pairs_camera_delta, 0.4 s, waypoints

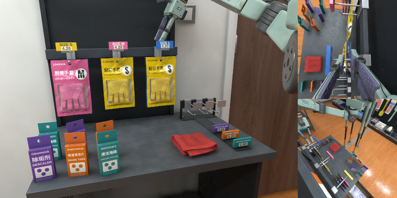R 52 -247 828, -42 88 22, -25 -34 91, 14. Base. Camera 1056, -2 -97 -26

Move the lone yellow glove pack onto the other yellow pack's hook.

position x=-89 y=+26 z=-7 rotation rx=+3.3 ry=+0.2 rz=+0.7 | base forward=+0 left=+0 turn_left=+0.0
